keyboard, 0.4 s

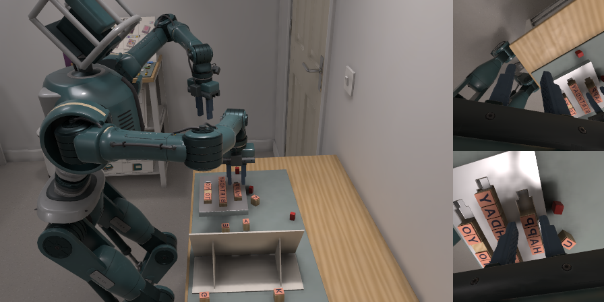R 13 690 1076, 0 100 0, 100 0 2, 31. L -89 557 1295, 1 100 0, 72 -1 -69, 36. Base. Camera 751, -1 48 88, 100 3 0

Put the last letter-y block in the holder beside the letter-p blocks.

R> a13 r33 s56 e28 z5
